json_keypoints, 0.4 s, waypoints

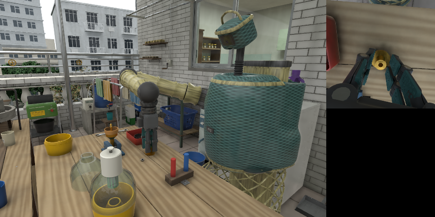R 553 62 35, 0 1 -100, 0 100 1, 34. Camera 776 768 390, -36 -90 -25, -93 37 0
{"arm": {"points": [553.5, 60.7, 155.4, 553.1, 34.6, 35.2, 552.9, 88.4, 35.6]}}

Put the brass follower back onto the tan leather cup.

{"arm": {"points": [553.2, 60.5, 155.2, 552.7, 51.3, 35.1, 552.7, 71.3, 35.2]}}
